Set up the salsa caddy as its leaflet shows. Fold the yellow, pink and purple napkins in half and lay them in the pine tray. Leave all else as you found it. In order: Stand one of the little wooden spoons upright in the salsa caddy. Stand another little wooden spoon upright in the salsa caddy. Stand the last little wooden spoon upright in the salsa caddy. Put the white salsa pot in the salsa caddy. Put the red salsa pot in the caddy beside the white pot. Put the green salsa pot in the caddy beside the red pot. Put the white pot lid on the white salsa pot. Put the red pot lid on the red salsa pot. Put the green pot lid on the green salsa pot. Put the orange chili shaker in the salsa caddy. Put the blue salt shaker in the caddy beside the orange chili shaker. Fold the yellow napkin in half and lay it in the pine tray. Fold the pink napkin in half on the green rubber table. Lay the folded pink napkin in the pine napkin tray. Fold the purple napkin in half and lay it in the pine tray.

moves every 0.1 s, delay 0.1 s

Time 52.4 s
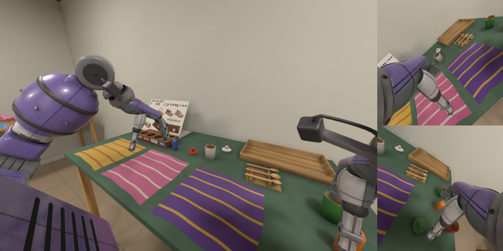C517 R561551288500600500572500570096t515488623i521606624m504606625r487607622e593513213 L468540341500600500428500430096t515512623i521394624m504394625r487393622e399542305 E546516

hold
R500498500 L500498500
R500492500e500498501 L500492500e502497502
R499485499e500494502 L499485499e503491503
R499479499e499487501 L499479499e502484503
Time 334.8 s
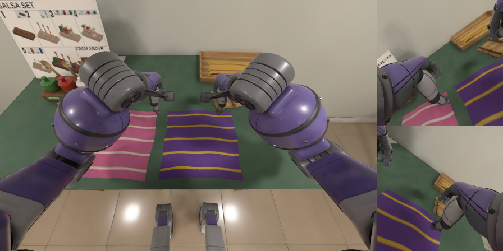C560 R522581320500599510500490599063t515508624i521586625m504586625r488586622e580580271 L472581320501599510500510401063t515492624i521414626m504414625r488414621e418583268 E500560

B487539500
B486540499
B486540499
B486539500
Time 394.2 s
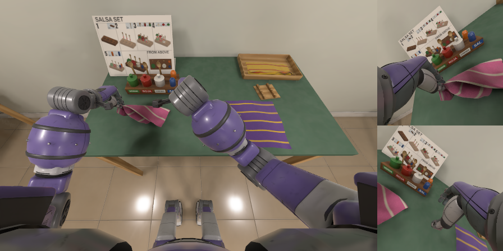C560 R494595335500598521499479598055t515512624i521582625m504581625r487582622e549594268 L421610339501599514501514401000t514459625i521448626m504450625r488453621e409592239 E500560

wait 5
R496502500500501501500t500501500i500499500r500499500 L500500500500501501500
R492504500499502502500 L500499500500502501500
R487507499499502502500 L500497500500503500500
R484508499499503503500 L500497500500503500500
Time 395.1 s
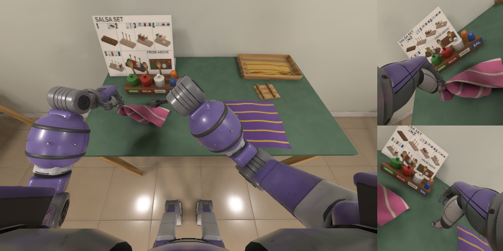C560 R491597334499598520502480598053t515513624i521581625m504581625r487581622e546594268 L421610339500599514499514401000t514459625i521448626m504450625r488453621e408591240 E500560

R484508500499504503500 L500497500500503500500
R484508500499504503500e489500499 L500497501500503500500
R483509499499503503500 L500496501500503500500
R483508499500503504500 L500497500500504500500
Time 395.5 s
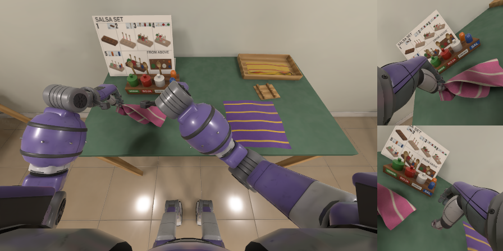C560 R484600334496598519507482598053t515513624i521581625m504581625r487581622e542595267 L421609339501599514495514401000t514459625i521448626m504450625r488453621e407591240 E500560

R484508499500504504500e492499501 L499497500500504500500
R483508499499504503500e496495508 L499497500500503500500
R484508500499503503500e497494510 L500496500500503500500
R484509500499503503500e497494509 L500496501500503500500
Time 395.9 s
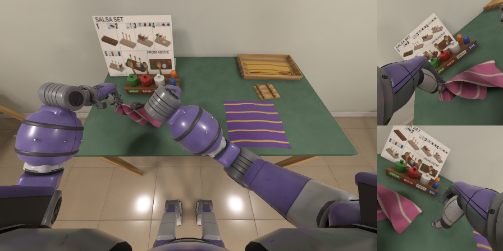C560 R477604334492598518513483598053t515513624i521581625m504581625r487581622e538594268 L421607339501599514490514402000t514459625i521448626m504450625r488453621e405589240 E500560

R484509499499503504500e496494510 L500497501500503500500
R483508499499504504500e495493510 L500497500500504500500
R484509499499504503500e494493509 L500497500499504500500
R484509499499503503500e494493509 L499496500500503500500
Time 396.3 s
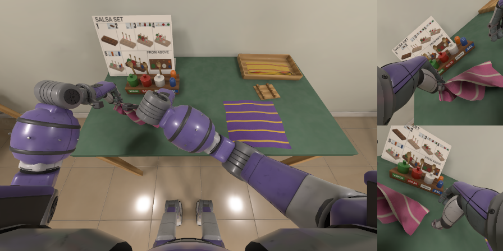C560 R470608333488598517520485597053t515513624i521581625m504581625r487581622e537591272 L421606340502599514484514402000t514459625i521448626m504450625r488453621e404588241 E500560

R485510499498503503500e494493509 L500497500500503500500
R485510499498503503500e493493508 L500497500500503500500
R485510499498503503500e493493508 L500496501500504500500
R485511499498504503500e492493508 L499497500500504500500
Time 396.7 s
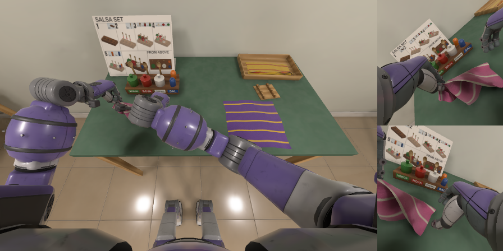C560 R462613333484598515525489596053t515513624i521581625m504581625r487581622e533587277 L421604340502599513479514403000t513459625i521448626m504450625r488453621e402586242 E500560

R486511499498504503500e492492507 L500497500500503500500
R486510499498503503500e492492507 L500496500500503500500
R489509499498502503500e494493505 L500497501
R493506500499502502500e496496504 L499499500500502500500
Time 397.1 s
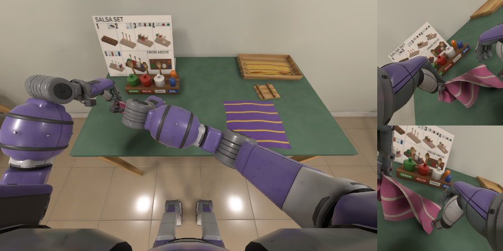C560 R456617332481597514530493595053t515513624i521581625m504581625r487581622e530584279 L421603340503599513475514404000t513459625i521448626m504450625r488453621e401585243 E500560

R496502500499501501500e497497502 L500499500
hold
hold
hold
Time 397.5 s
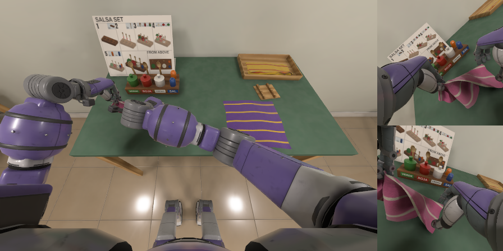C560 R455618332480597513532494595053t515513624i521581625m504581625r487581622e529583280 L421603340503599513473514405000t513459625i521448626m504450625r488453621e400585243 E500560

hold
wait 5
R498502499501501500500
R496504499501502501500e498497503
R495505498501503501500e497496504
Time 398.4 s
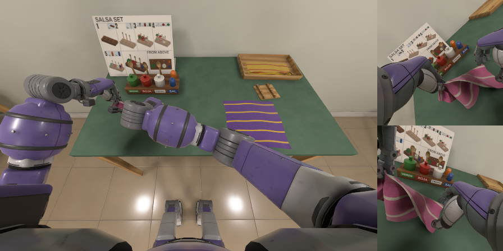C560 R454619332480597514533494594053t515513624i521581625m504581625r487581622e528583280 L421603340503599513473514405000t513459625i521448626m504450625r488453621e400585243 E500560

R494506499501504501500e495497502
R493507498501504502500e493497500
R493507498501504502500e493497500
R493508498501504501500e492497500
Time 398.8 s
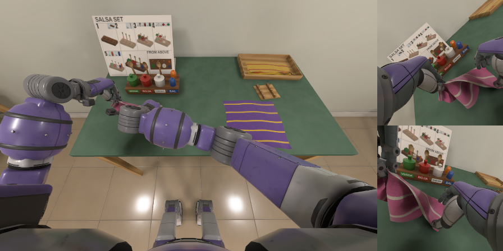C560 R451622332478596517539493592053t515513624i521581625m504581625r487581622e525581281 L421603340503599514473514405000t513459625i521448626m504450625r488453621e400585243 E500560

R494509499501504501500e492498500
R495508499501503501500e494497501
R496508500e496496501
R497509501e497497501
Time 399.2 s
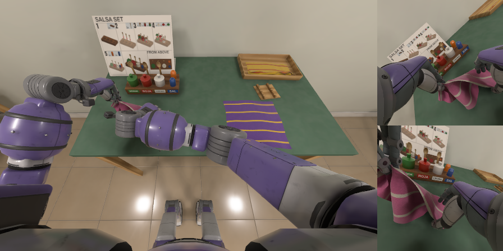C560 R449625331478596519543492590053t515513624i521581625m504581625r487581622e522580281 L421603340503599513473514405000t513459625i521448626m504450625r488453621e400585243 E500560

R497510501e497497502
R498510500e498497502
R498509501e498496502
R499507501e498496503
